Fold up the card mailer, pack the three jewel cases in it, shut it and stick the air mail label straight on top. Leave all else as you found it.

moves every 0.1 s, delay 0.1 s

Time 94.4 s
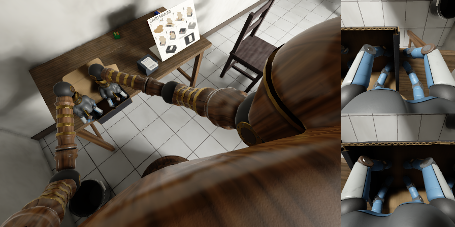C565 R403717374501600500400501506051t500463677i533500676m500533676r466500677e500641338 L370715344500600500495500400049t500534677i535500677m501465677r468502676e392660244

hold
Lt500502501r497499501
hold
Lm500500501
Lt500501500
R502504499 L501494500t500496500i496500501m500504501r504500501
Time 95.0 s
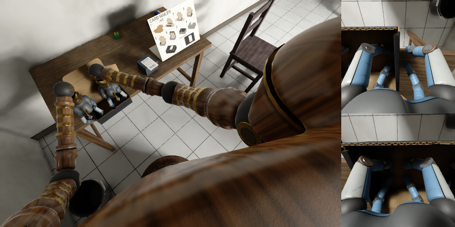C565 R403717374501600500400501506051t500463677i533500676m500533676r466500677e500641338 L370715344500600500495500400059t500539679i540500678m500460678r461500679e392660244

R502489499 L502482501m500505500r504500500e492496503
R502473499i504500501 L502473501
R502462499t500498501i504500501m500504501r496500501 L503469500t500496499i494500498m500507498r506500498
R503462500 L503469499t500499500i499500500m500501500r501500500
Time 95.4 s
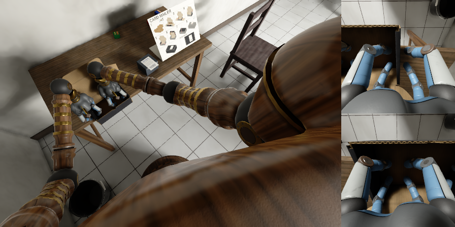C565 R404711373500600500400500505055t500462678i537500678m500537678r463500678e503641338 L371708344500600500495500400052t500535679i536500679m500464679r464500679e391659243

R505464502 L501471498
R510471509 L496478495
R519484517e511494512 L490491491t500501500
R526495522 L490502490
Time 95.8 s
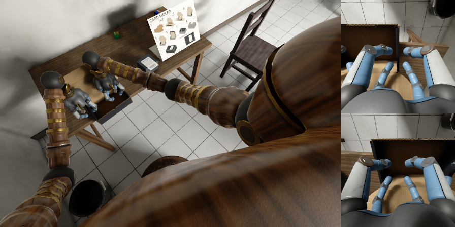C565 R406696375500600501400500505060t500460679i540500679m500540678r460500679e504640341 L370696343500600500495500400049t500534679i535500679m500466679r466500679e388657245

R528499524 L495506494
R527501523 L500508498
R524502520 L502509499
R518505514 L501509499
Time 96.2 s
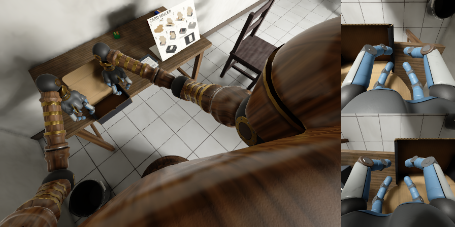C565 R417695385500600500400500505060t500460679i540500679m500540678r460500679e512640344 L367698341500600500495500400049t500535679i535500679m500466679r465500679e388658243

R508508506 L501509499
R502510502 Lm501498501
R499510500
R500509499
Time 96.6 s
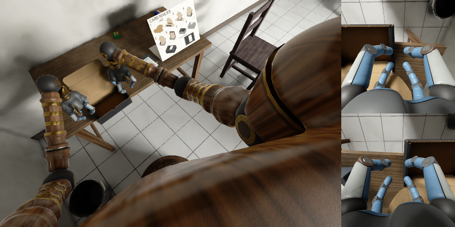C565 R421698390500600500400500505060t500460679i540499678m500539678r460500679e515641345 L367698341501600501495501400049t500535679i534501678m499467678r465500679e388658243

Ri501502501 Li502499502m502497502
Rm500502502
Ri502503502 Li503499502
Rm501503502
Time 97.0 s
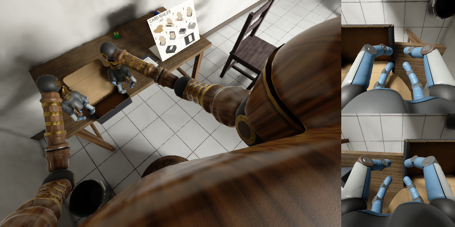C565 R421699390499600499400499505059t500460679i539498677m499538677r460500679e514641345 L367698342501600501495501400050t500535679i534500678m499466678r465500679e387658244

R500503498t500494500i508504502m501510502r495500500 L500504499
R497492496502501500500t500489500i516504502m501517502r489500500 L500495498499500501500m502497502
R487486488505500503500t500486500i522503502m500523502r486500500 L499487491502500501500i503499502m502497502
R474487476509500507500i513500500m500513500 L497483477508501500500i500500501m500499500
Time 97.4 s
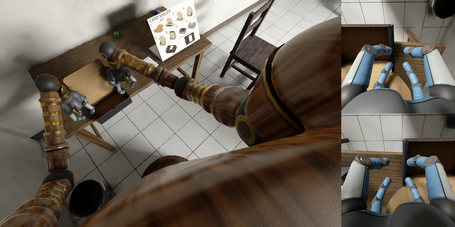C565 R420696388498600501400498505078t500452679i549502679m500549679r453500679e515642344 L367697340501600501495501400052t500535679i536499680m501464680r465500679e388658242

R465491466512500509500i503499499m500503499 L496484466512501498500i499501499m499501499
R462494464512500510500t500499500i498498499m500497499e493509485 L494486462513501498500i498501499m499502499e527518464
R461498467511500510500 L492489463513501498500
R463504470511500510500 L492491464513501498500
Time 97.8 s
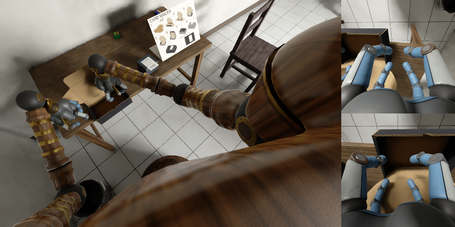C565 R403693376485597517401484504092t500445679i556500679m500556679r445500679e513647338 L364690327503598520494520402051t500535679i535500679m500464679r465500679e398666229

R470514476509500509500i499500500 L495493472511501499500
R483526489505500506500 L499496486
R493534499 L501499497500500500500
R496536504
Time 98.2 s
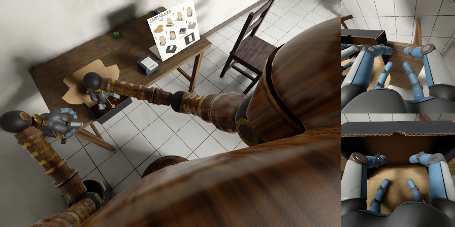C565 R391701368475593527403474502091t500445679i555500679m500555679r445500679e511651331 L362687318505594533493533406050t500535679i535500679m500465679r465500679e413671222

R494529508
R489515515
R484505522
R481500524
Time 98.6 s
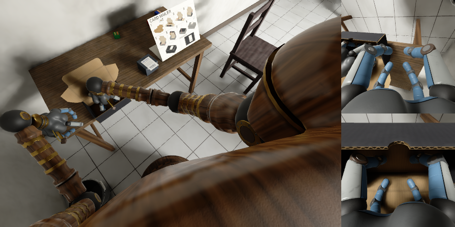C565 R387711373475593528404474501090t500445679i555500679m500555679r445500679e507650330 L362688318505595532493532406050t500535679i535500679m500465679r465500679e413671222

R480499524e475476514
R480499524e474475513
R480498524
R480498524
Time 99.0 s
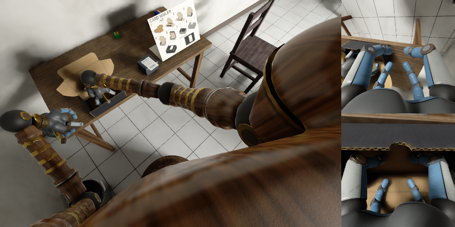C565 R377712383475593527403474502090t500445679i555500679m500555679r445499679e497640336 L362688318505595532493532405050t500535679i535500679m500465679r465500679e413671221

R480498524
R480498523
R485498519501500501500
R494498509
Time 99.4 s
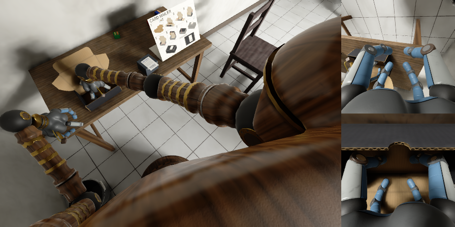C565 R367712394475593527404474501090t500445679i555500679m500555679r445500679e482628337 L362688318505595532493532405050t500535679i535500679m500465679r465500679e413671221

hold
hold
hold
hold
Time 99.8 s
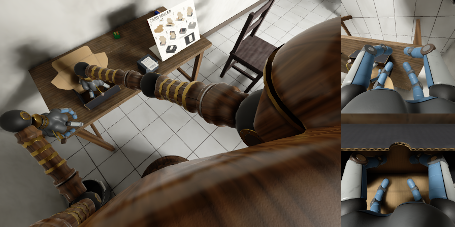C565 R366712395475593528404473501090t500445679i555500679m500555679r445500679e479625337 L362688318505595532493532406050t500535679i535500679m500465679r465500679e413671221

hold
R502498499 L501500499
hold
L502499499
R502499499
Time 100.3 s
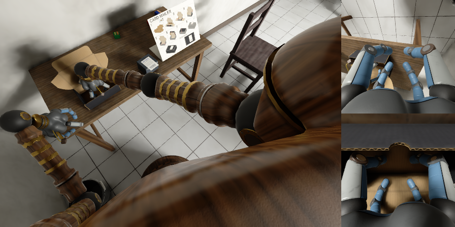C565 R367712395475593528404473501090t500445679i555500679m500555679r445500679e480625337 L362688318505595532493532406050t500535679i535500679m500465679r465500679e413671221

hold
R502497499 L502499498501500500500t500502500i502500500m500498500r497500500
R505483496 L508494487504498499500t500508500i508500500m500492500r492500500
R508467493 L515489475509495499500t500512500i512500500m500488500r488500500
R508454493 L520486470511494499500
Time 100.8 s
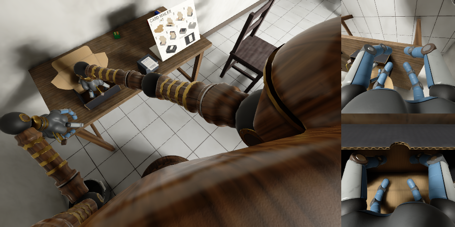C565 R368709395475593528404473501090t500445679i555500679m500555679r445500679e483627338 L364687315505594534495535406055t500538679i537500679m500463679r463500679e418672221

R507449496t500498500i502500500m500502500r498500500 L521486469511494498500
R517454500500498499500t500492500i508500500m500508500r492500500e514496515 L519488470510494498500t500501500
R530463503501497497500t500489500i511500500m500511500r489500500e525502517 L516489472509494498500
R541471505501496497500 L511493482506497499500
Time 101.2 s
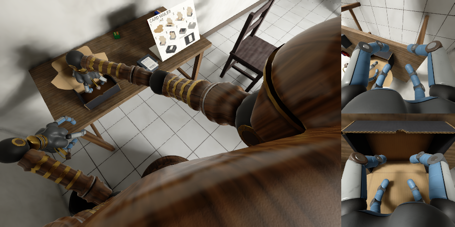C565 R371689393474592528404473500095t500442679i557500679m500557679r443500679e490628344 L371681303503586551504551414074t500547679i547500679m500453679r453500679e447674223

R547476505501495497500 L505497494
R548477506501495497500
R548478505502495496500
R548478505502495496500
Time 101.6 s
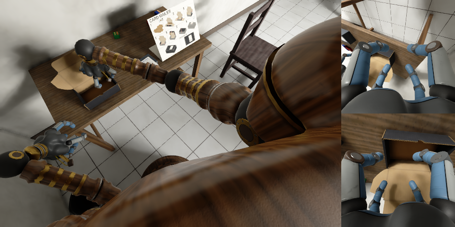C565 R391677395475592529403477493112t500434679i566500679m500566679r434500679e506634348 L373679298503583556507555417075t500547679i547500679m500453679r453500679e454673224

R548478505501496496500e532505507
R549478506501496496500e532503507
R549478506501495496500e531503506
R548478505501495496500e530502505 L501500499500499500500
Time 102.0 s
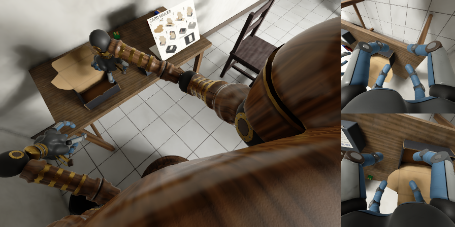C565 R412667398478593531403481485112t500434679i566500679m500566679r434500679e522639350 L373679298503583555507555417075t500547679i547500679m500453679r453500679e454673224

R548477505501496496500e529501504
R548477505501496496500e529500504 L501499499500500500500
R548478505501495496500
R548478505501495496500
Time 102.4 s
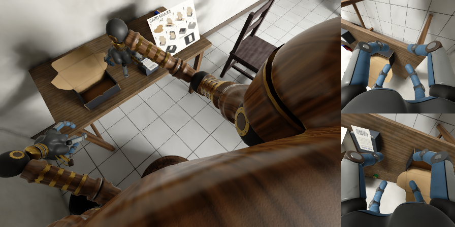C565 R433658401479593532404486477112t500434679i566500679m500566679r434500679e536640351 L373679298503583555508555417075t500547679i547500679m500453679r453500679e454673224

R548478505501495496500
R548477505501495497500e539485512
R548477505501496497500e551471521
R549477506501496496500e556462523
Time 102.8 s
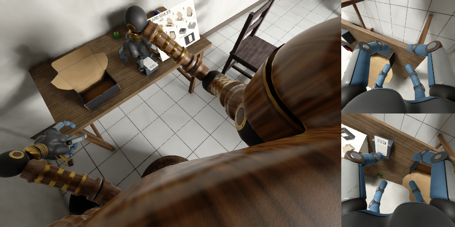C565 R454648403481593532405491470112t500434679i566500679m500566679r434500679e551639353 L373679298503583555507555417075t500547679i547500679m500453679r453500679e454673224

R548477505501495496500e557457521
R548477505501495496500e559452516
R548477505500495497500e560446511
R548476505500495497500e560441506
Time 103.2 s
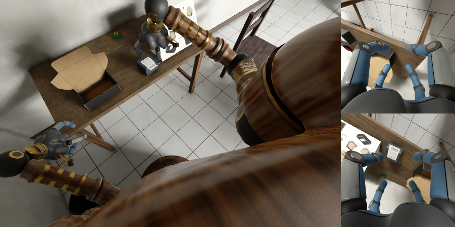C565 R475638406483592535407497463112t500434679i566500679m500566679r434500679e577621361 L373679298503583555507555417075t500547679i547500679m500453679r453500679e454673224

R546478504500495497500e556441501
R530485501e534459499
R510494499499499499500
R499498499
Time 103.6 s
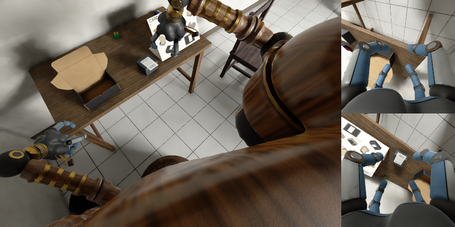C565 R493630408485593535409501457112t500434679i566500679m500566679r434500679e599598361 L373678298503583555507555417075t500547679i547500679m500453679r453500679e453673224

hold
hold
hold
L500499498
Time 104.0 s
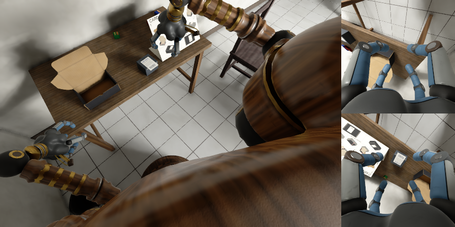C565 R493630408485593534410501457112t500434679i566500679m500566679r434500679e600598361 L373679298503583555507555417075t500547679i547500679m500453679r453500679e454673224

R499498497 L499499498
L499499498
hold
hold
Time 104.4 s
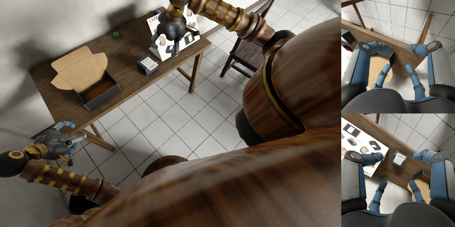C565 R493630408485593534410501457112t500434679i566500679m500566679r434500679e599598362 L373678298503583555507555417075t500547679i547500679m500453679r453500679e453673224

hold
B501499500
B503496501
B505492502
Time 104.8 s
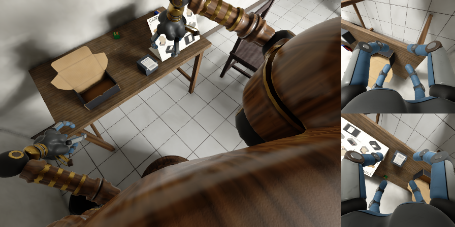C565 R493630408485593534410501457112t500434679i566500679m500566679r434500679e600598362 L373678298503583555507555417075t500547679i547500679m500453679r453500679e453673224

B508487503
B512482504
B515478504
B518474505
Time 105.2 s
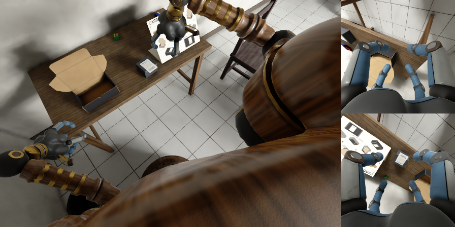C565 R493630408485593534410501457112t500434679i566500679m500566679r434500679e599598361 L373679299503583555507555417075t500547679i547500679m500453679r453500679e453673224

B521470507
B523466508
B525462508
B528458509
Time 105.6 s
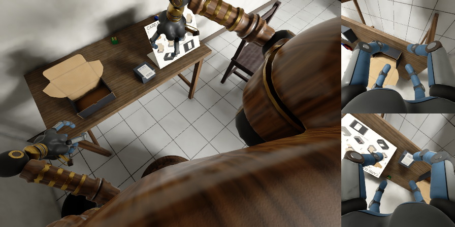C565 R493630408485593534410501457112t500434679i566500679m500566679r434500679e599598359 L373679298503583555507555417075t500547679i547500679m500453679r453500679e452673222

B530455509
B532453510
B534450511
B536448512
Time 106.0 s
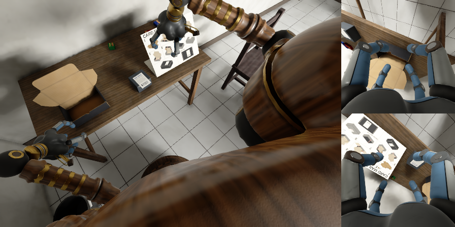C565 R493630408485593534410501457112t500434679i566500679m500566679r434500679e598598358 L373678298503583555507555417075t500547679i547500679m500453679r453500679e452673222

R500499499 B537446512
B538444512
B539442512
B540441512
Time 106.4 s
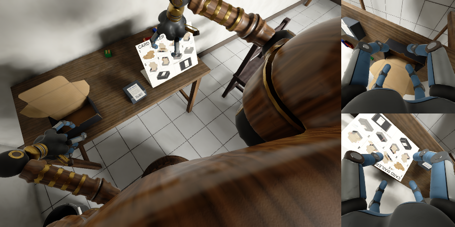C565 R493630408485593534410501457112t500434679i566500679m500566679r434500679e598598358 L373679298503583555507555417075t500547679i547500679m500453679r453500679e452673221

B540441513
B541441513
B541441513
B540441513
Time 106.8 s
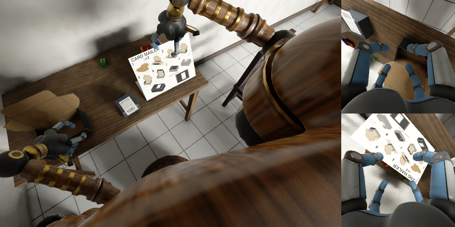C565 R493630408485593534410501457112t500434679i566500679m500566679r434500679e598598358 L373678298503583555507555417075t500547679i547500679m500453679r453500679e451673221

B539442513
B539443512
B538444512
B537446512
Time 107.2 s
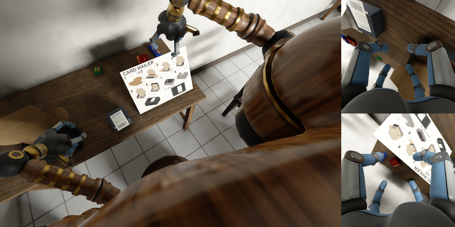C565 R493630408485593534410501457112t500434679i566500679m500566679r434500679e598598358 L373678298503583555507555417075t500547679i547500679m500453679r453500679e451673221

B535448511
B533451510
B531454510
B530456510
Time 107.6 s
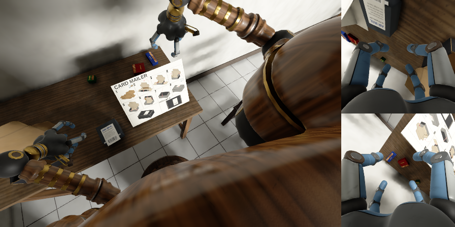C565 R493630408485593534410501457112t500434679i566500679m500566679r434500679e598598358 L373678298503583555507555417075t500547679i547500679m500453679r453500679e452673221

B528459509
B525463508
B522467507
B519471506
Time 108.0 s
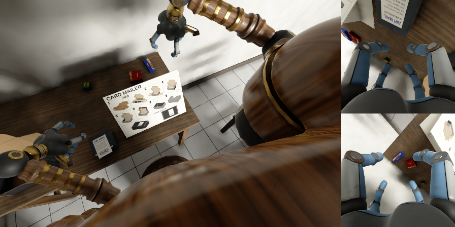C565 R493630407485593534410501457112t500434679i566500679m500566679r434500679e598598359 L373678298503583555507555417075t500547679i547500679m500453679r453500679e452673221

B517475505
B514479505
B511484504
B508489502
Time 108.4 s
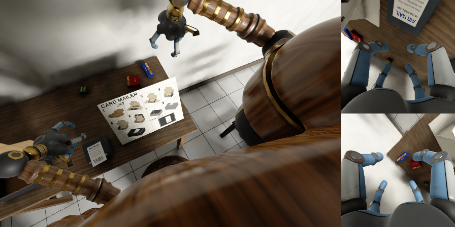C565 R493630407485593534410501457112t500434679i566500679m500566679r434500679e599598360 L373678297503583555507555417075t500547679i547500679m500453679r453500679e453673223

B505493501
hold
hold
hold
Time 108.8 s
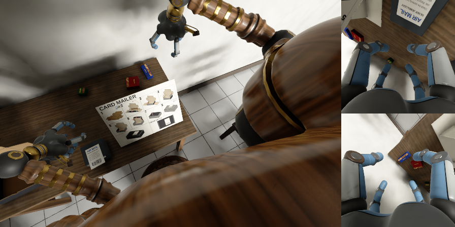C565 R493630407485593534410501457112t500434679i566500679m500566679r434500679e599598361 L373678298503583555507555417075t500547679i547500679m500453679r453500679e453673224

L500500499
hold
hold
hold
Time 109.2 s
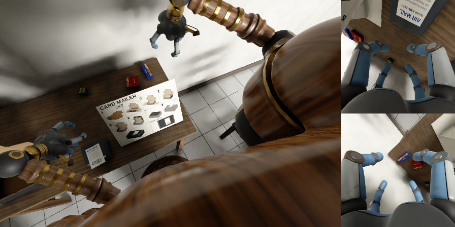C565 R493630408485593534410501457112t500434679i566500679m500566679r434500679e600598362 L373679298503583555507555417075t500547679i547500679m500453679r453500679e453673224

hold
hold
L493503518497500500500
L486507538494499501500
L483509545494499501500
